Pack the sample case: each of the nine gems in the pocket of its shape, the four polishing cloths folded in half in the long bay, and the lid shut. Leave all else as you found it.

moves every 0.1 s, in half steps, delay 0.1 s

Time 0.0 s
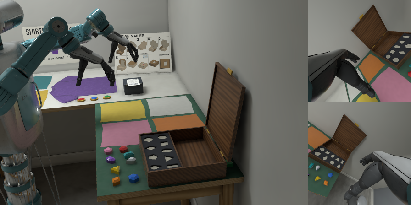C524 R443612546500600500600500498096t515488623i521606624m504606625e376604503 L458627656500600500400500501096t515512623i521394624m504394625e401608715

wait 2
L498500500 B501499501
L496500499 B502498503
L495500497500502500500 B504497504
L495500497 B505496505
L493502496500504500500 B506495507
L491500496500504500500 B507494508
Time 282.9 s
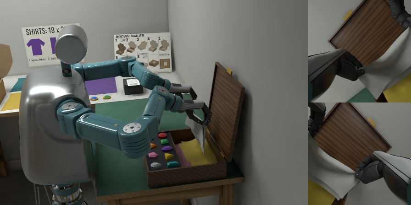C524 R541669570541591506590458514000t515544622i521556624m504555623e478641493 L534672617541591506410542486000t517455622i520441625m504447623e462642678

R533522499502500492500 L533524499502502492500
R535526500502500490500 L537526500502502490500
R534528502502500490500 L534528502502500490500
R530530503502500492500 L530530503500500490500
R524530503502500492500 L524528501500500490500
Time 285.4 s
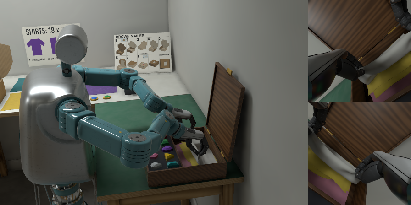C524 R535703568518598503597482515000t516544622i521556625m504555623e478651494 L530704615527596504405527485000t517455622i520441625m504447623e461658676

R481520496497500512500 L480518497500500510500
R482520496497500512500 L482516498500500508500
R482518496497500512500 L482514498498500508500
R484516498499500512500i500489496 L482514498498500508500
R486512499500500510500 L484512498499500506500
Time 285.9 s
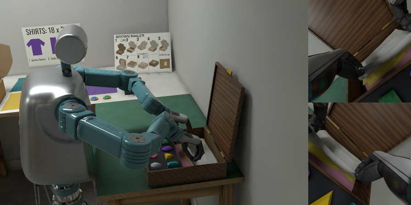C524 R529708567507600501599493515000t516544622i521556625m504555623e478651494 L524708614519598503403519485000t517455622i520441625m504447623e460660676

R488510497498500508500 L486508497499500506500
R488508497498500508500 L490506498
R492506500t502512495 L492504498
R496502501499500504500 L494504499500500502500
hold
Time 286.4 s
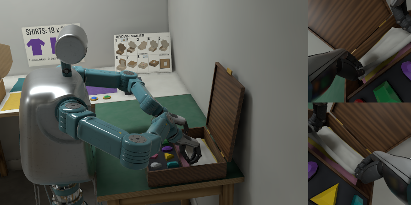C524 R526710567501600500599499515000t516545622i522556625m504555623e478652494 L521710614516599502402516485000t517455622i520441625m504447623e460661677

Rm500498499
hold
hold
L500500500501500506500e503490497
R500500500499500504500 L500500500499500514500e505486495
L500498500498500518500
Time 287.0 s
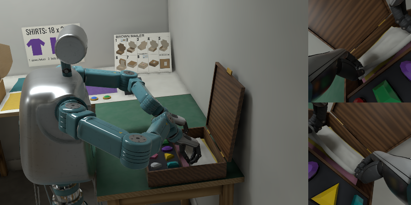C524 R526710567500600500599501515000t516545622i522556625m504555623e478651494 L521710614512599502402512485000t517455622i520441625m504447623e460661676

R500500500499500504500 L498500500496500518500
R500500500499500504500e503490503 L498498502496500518500
R502500500501500506500 L498500500496500516500
Rt501507497i499492497m500499500 L502500500500500510500t501488496i501514495m501502500
R504500499t500497501i499499500m500503502 L504500499t499501500i501505498m501497501
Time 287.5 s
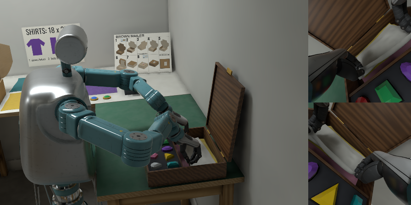C524 R526710567495600500599505515000t516545622i522556625m504555623e479650495 L520711614497600499401497485000t517455622i520442625m504447623e461659675

R506500499t499490503i499504501m500505502 L504498499t498510503i501499500m500493502
R506500501t500488503i499504501m500505502 L506500501t497511503
R506500501t500487502i500507500m500505501 L508500502t498515502i500494500m500492501
R506500501t500495500i500502500m500502500 L506500501t499506500i500497500m500498500
R506500501t500495500i500505500m500505500 L504500501t500507500i500494500m500495500
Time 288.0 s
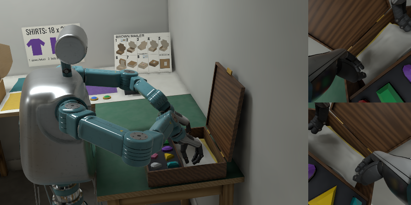C524 R528710567495600500599505515014t515532625i521561625m504561625e479650495 L521710614496600500401496485014t515468625i521439625m504439625e461659674

R506500501t500499500i500502500m500502500 L506500501t501501500i500498500m500498500
R504496501t500496500i500505500m500504500 L506496501t500504500i500496500m500496500
R504492501t500498500i500502500m500502500 L504492501t500502500
R504484501t500496500i500504500m500504500 L502484500t500504500i500496500m500496500
R504478501t500498500i500502500m500502500 L504478501t500502500i500498500
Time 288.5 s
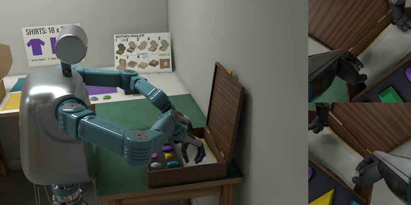C524 R529709567495600500599505515022t515528624i521566625m504565625e479650496 L522709614496600500401496485023t515472624i521434625m504434625e461658674

R504468501t500494500i500505500m500506500 L506468501t500505500i500495500m500495500
R506460499t500498500i500502500m500502500 L506460501t500502500i500498500m500498500
R506454501t500494500i500505500m500505500 L506452501t500506500i500495500m500495500
R506452501 L504452501
R504468501m500503500 L504468501
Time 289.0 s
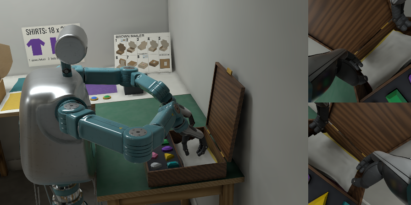C524 R530700567495600500599505515033t515523624i521571625m504571625e480647496 L524699614496600500401496485033t515477624i521429625m504429625e462654674

hold
R500500500
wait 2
R502504500 L500504498
R503510503t500504500i500497500m500497500 L504510499t500496500i500502500m500502500
R507518504498500498500t500509500i500491500m500491500 L508518500500500498500t500490500i500508500m500508500e500502498
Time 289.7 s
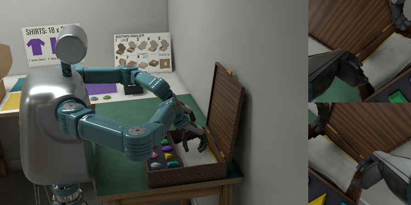C524 R531697567495600500599505515037t515520624i521573625m504573625e480645496 L524697614497600500401497485038t515480624i521427625m504427625e462652673

R511526507499500496500t500504500i500496500m500497500 L511526498i500509500m500509500
R515532507501500494500t501507499i500496499m500498499 L513532497498500498500t501493499i500504500m500502500
R517536508t500501500i500498500m500498500 L515538497498500498500t500499500i500501500m500501500
R515538507501500496500t500504500i500496500m500495500e506508510 L516538500501500496500t500499500i500502500m500502500
R512538509501500496500e506512512 L512538501t501492498i500507498m500505499
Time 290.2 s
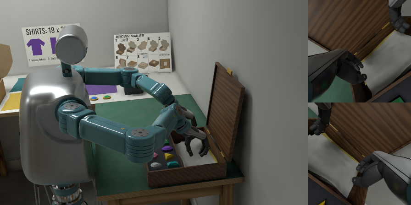C524 R534704569498600500599502515024t515528624i521566625m504568625e481649498 L527704614498600499401498485021t515470624i521434625m504433625e462655672

R509534506501500496500t500504500i500496500m500496500e504514509 L510534500500500498500t500499500i500502500m500502500
R505534503t501506499i500496499m500498499 L507532497t500499500i500501500
R504530501t500501500i500498500m500498500 L502530498500500498500t501492498i500505499m500503499
R502526500t500503499i500498499 L500526500t500501500i500500501m500502500
R498522500t500508497i500495498m500497499 L500522502t500497500i500502500
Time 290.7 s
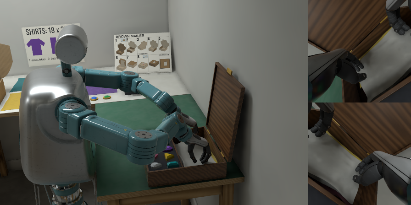C524 R536713570500600500599500515013t516533624i521561625m504562625e482652500 L530713614500600500401500485014t516467624i521439625m504436625e462660669

R498520500t500501500i500499500m500499500 L500520502t500492498i499505498m500503499
R498514500t500503500i500498500m500499500 L498514500t500502501i500501500m500500501
R496510499t501505499i500497499m500498499 L496510499i500498501
R494506499t500496501i500503501m500501500 L494506499t499507502m500499501
R492504498 L492504498
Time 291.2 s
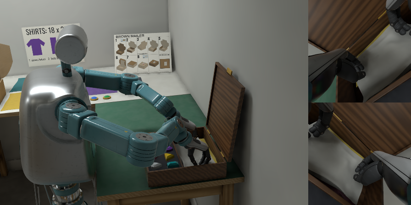C524 R536718570500600500599500515004t516539622i521556624m504559624e482654500 L529717614500600500401500485011t516465624i521440625m504438626e461662669

R492502498m500502501 L492502498i500499500
R494502499 L494502499t500501500
R494502499 L494502499
R494502499 L494502499
hold
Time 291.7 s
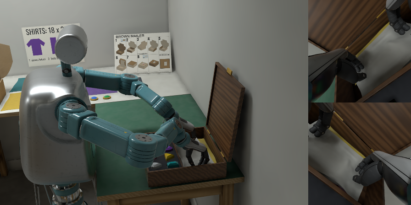C524 R534718570500600500599500515013t515533624i521561625m504561625e482655499 L527718613500600500401500485014t515467624i521439625m504438625e461663670

R498500500 L498500502
hold
L498500500
hold
hold
hold
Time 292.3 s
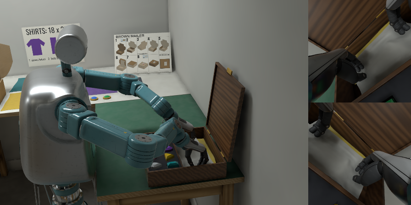C524 R533718570500600500599500515014t515533624i521561625m504561625e481655499 L527718613500600500401500485014t515468624i521439625m504438625e461663670

L502500500
R502500500
R504500501 L504500501
R506500501 L506500501
R508500502m500500501 L508500502
R510500502 L510500500
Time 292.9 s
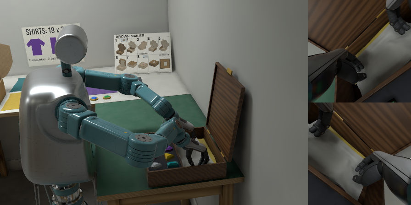C524 R534718570500600500599500515014t515532624i521561625m504561625e482655499 L528718613500600500401500485014t515468624i521439625m504439625e461663670

R510500502 L510500500
R508500502 L508500502
R506500501 L506500501
Rm501501500 L504500501
hold
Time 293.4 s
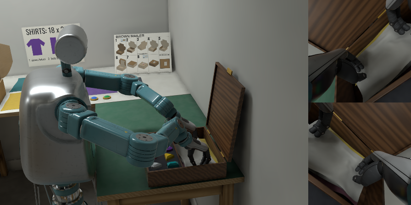C524 R536718570500600500599500515013t515532624i521561625m504561626e482655501 L530718614500600500401500485014t515468624i521439625m504439625e461663669

hold
R500500500m500501500
L500498500
R500498500m499501500
R498496500 L498496500
R496496499 L496496499
R494498499 L494498499
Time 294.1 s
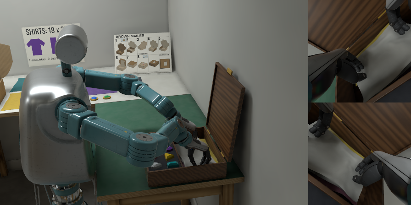C524 R536717570500600500599500515014t515532624i521561625m504562625e482654500 L529717614500600500401500485014t515468624i521439625m504439625e461663669

R492500498 L492500500
R492500498m500499500 L492500500
R492500498 L492500498
R494500501 L494500499
R496500501 L496500499
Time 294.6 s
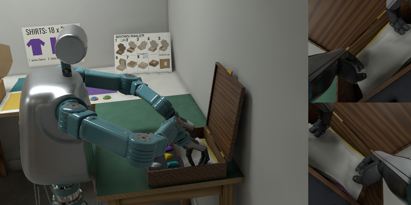C524 R534717570500600500599500515014t515532624i521561625m504561625e481654499 L527717613500600500401500485014t515468624i521439625m504439625e461663670

R498500500 L498500500
hold
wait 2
R500498500 L498498500
R500492500 L498494500e502490502
R500484500 L500484500
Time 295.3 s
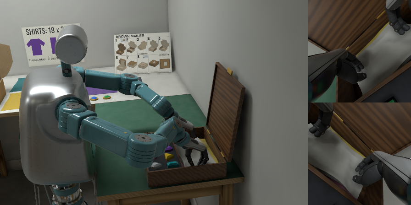C524 R534717570500600500599500515014t515532624i521561625m504561625e481654499 L527717613500600500401500485014t515468624i521439625m504439625e461663670

R498476500 L500476502
R496468499 L498466502
R497460497e499476494 L497460503
R497456495 L496454507498498500500
R495454493500500498500t500497500i500503500m500503500 L495452511494498499500t500503500i500497500m500497500
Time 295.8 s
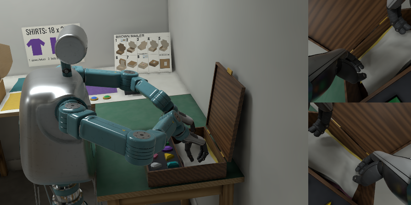C524 R533709569500600500599500515014t515532624i521561625m504561625e481651498 L526709614500600500401500485014t515468624i521439625m504439625e462659672

R496454489501500496500t500491500i500509500m500509500 L494452517489496495500m500496500
R496458483501500494500i500508500 L497452524485494493500t500503500i500497500m500497500e490484543
R496460481501500494500 L498452528481492492500e487486548
R497460479499500494500 L497454530479492491500e484490550
R495464476500500492500 L497456532478490489500
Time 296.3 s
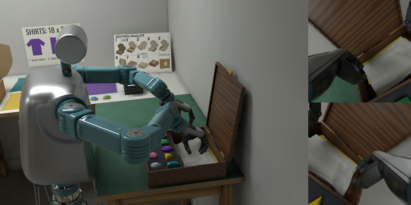C524 R532698566504600501599496515031t515524624i521570625m504570625e478646494 L526696619506599487402503480020t515471624i521436625m504435625e460654681

R496468474502502492500t500498500i500502500m500502500 L500458535476490488500t500503500i500497500m500497500
R497474470501502494500t500492500i500508500m500508500 L504462538474490488500t500508500i500492500m500492500
R497480469501502494500t500487500i500513500m500513500 L506466538474490488500
R498486465499502494500t500484500i500516500m500516500 L509470541472488487500
R498488463499504494500 L509474541472488487500
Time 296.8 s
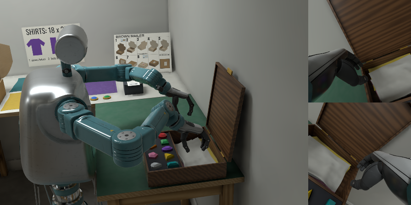C524 R531690558511599502598489514049t515515624i521579626m504579626e472645487 L527686628519592467405508469034t515478624i521429625m504428625e454656695

R499490461501504494500 L511474542473488485500
R497492460501504496500 L511474542473488485500
R497492460501504496500 L511474542472488487500
R498490463501504494500 L511474542472488487500e468512534
R498490463499504494500 L509474541472488487500
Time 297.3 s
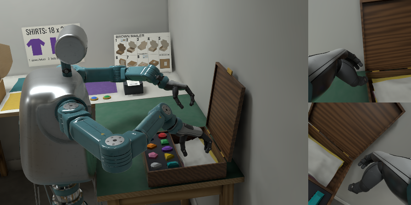C524 R531688548516599502598484510067t515506624i521588625m504588625e464644480 L530678638533578448410510457036t515479624i521428625m504427625e445661705

R496490462499504494500 L511474540473488485500
R496492462501504496500 L515476534473488485500
R496494462501504496500t500498500i500502500m500502500 L518476529472490487500
R496496462499504496500t500492500i500507500m500507500 L527476516474490488500
R496496464499504494500t500487500i500513500m500513500 L534480506478490489500
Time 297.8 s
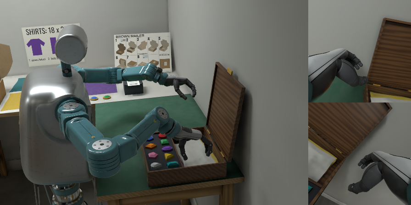C524 R530685538521598501598479507069t515505624i521589625m504589626e455644475 L535671646547559434416507446036t515479624i521428625m504427625e439665711

R496498464501504494500t500485499i500515499m500516500 L540480495480490489500
R496500464501504496500t500489499 L543480489480490489500
R495500466501504496500i500505499 L546480486480490489500
R495500466499504496500 L544482486479492491500e525510465
R494502466499506496500 L544480486479492491500e525508465
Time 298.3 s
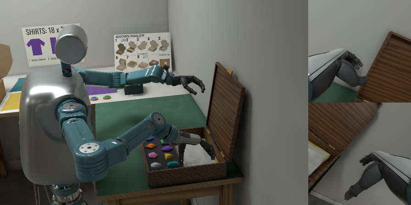C524 R529685528525597501597475503096t515488623i521605624m504606626e445644470 L547664644559539429422503437036t515479624i521428625m504427625e444670702

R494502466501504496500 L544480488480492489500e523512462
R495502466501504496500 L542484487482492490500e522514460
R496500464499504494500 L535484490483492492500e519510463
R495500468499504494500 L524488493489494495500
R496500474 L515494495493496496500
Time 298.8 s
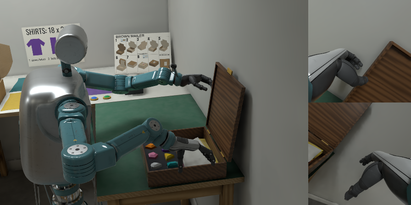C524 R528685520530596500596470499096t515488623i521605625m504606626e439644468 L557659641565524428426499433036t515479624i521428625m504427625e448672695

R498500481500502498500
R499500487 L502500498
hold
hold
hold
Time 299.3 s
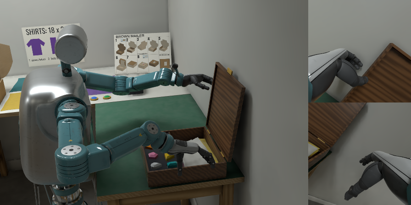C524 R527685516531595499595469498096t515488623i521605625m504606626e434643467 L558659640566522428427498432036t515479624i521428625m504427625e449673692

L500500498
L501500494
L503500488
L504500482
L507500479
L507502477
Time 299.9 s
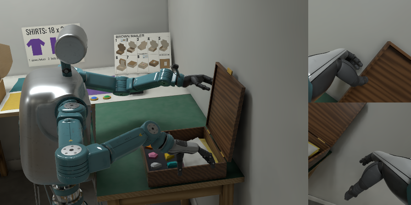C524 R527685516531595499595469498096t515488623i521605625m504606626e434643467 L559659637566522428427498432036t515479624i521428625m504427625e450673690

L505500479
L503500478
L504500481
L504502482
L504500484
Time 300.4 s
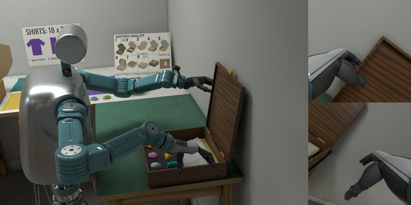C524 R527685516531595499595469498096t515488623i521605625m504606626e434643467 L560659632566522428427498432036t515479624i521428625m504428625e452673686

L503500486m500499500
L503500488
L502500492t500498500i500502500m500502500
L498500498500502498500t501496500m500501500
L496500501501502496500t501490498i500506499m500503499
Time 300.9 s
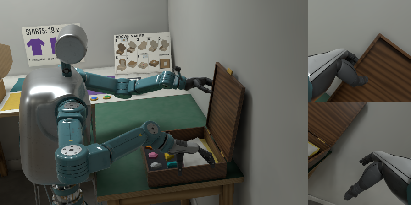C524 R527685516531595499595469498096t515488623i521605625m504606626e434643467 L561659629566522428427498432034t515478624i521428625m504429625e453674683

L491500504501504494500t501483496i500510497m500505498e494502515
L487498503501504494500t501484496i500511498
L485498501501506494500t501485495i499511497m500505499
L484498500502506492500t501490496
L482500500504506491500t501493498i500507498m500506500
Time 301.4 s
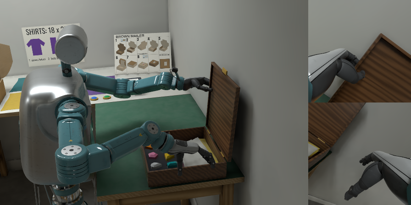C524 R527685516531595499595469498096t515488623i521605625m504606626e434643467 L557658630564519426424504435005t516458619i520440623m504435623e451675687

L482500500504506491500t500502502i500502500m500502500
L480500499502508490500t499506503i500501501m500501501
L480500499503508488500t499506503i500500501
L480500499505508489500t499505502i500500501
L480500497504508491500t500504502i500499501m500500501
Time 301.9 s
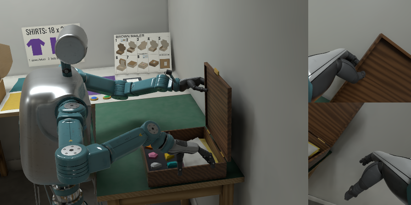C524 R527685516531595499595469498096t515488623i521605625m504606626e434643467 L553658629561516423421512440009t516462622i521439624m504437624e448678690

L482502498504506491500t500504501i500499500
L484502498504506491500t500506502i500498501m500498501
L480498497504508491500t499506501i500497500
L476496499505508489500
L471496500505508487500
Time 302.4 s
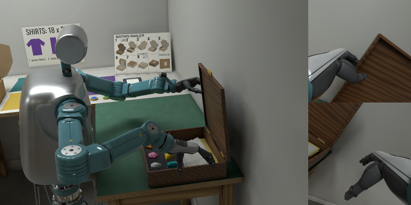C524 R527685516531595499595469498096t515488623i521605625m504606626e434643467 L547658629557514419419523446019t515470624i521435625m504435625e444681694

L468494497507510485500
L464494498509512486500
L462498497510512484500
L460500497510512484500
L460500495510512484500
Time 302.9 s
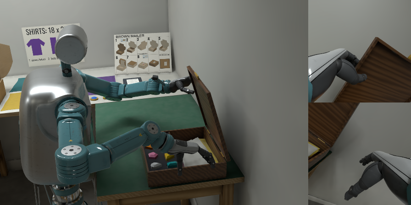C524 R527685516531595499595469498096t515488623i521605625m504606626e434643467 L538657628552513415418536456020t515471624i521435625m504435625e439683698

L460502495510512484500
L460504497510510484500
L458506496512510484500
L458506496512510482500
L458508494512510484500
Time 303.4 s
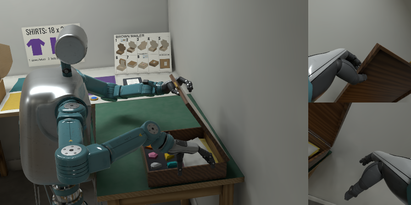C524 R527685516531595499595469498096t515488623i521605625m504606626e434643467 L527658627545514412421552468021t515472624i521435625m504435625e433686703

L458510494512510484500t501499500
L458512494514510485500
L458514496514508485500t501498500
L458516496514508485500
L460518497514508485500
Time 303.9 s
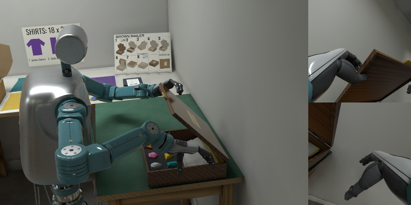C524 R527685516531595499595469498096t515488623i521605625m504606626e434643467 L515661626541519411427566481021t515472624i521435625m504435625e426688707

L460520495515510487500
L460522495517510488500
L461522493519510488500
L463524493521512490500t501500500i500499501m500499500
L465526492523512491500
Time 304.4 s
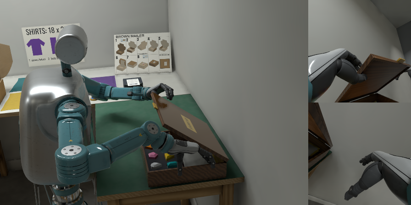C524 R527685516531595499595469498096t515488623i521605625m504606626e434643467 L504668624535529411436577500021t515472625i521435625m504435625e419687713

L465528492523510491500t500501500i500499500m500498500
L465528492523508491500
L469528493520508492500t500501500i500498500m500498500
L471530493520508492500
L471530491520506492500t500501500i500498500
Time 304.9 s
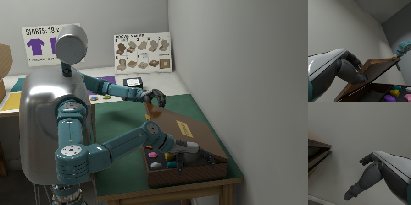C524 R527685516531595499595469498096t515488623i521605625m504606626e434643467 L496675622532542415442580518026t515474625i521433625m504433625e417682717

L475530492520504492500m500499500
L477530493518504494500t500501499i500499500m500498500
L481530496516504493500i500499500
L483528494516504493500t500501499i500498500
L485526494513502495500
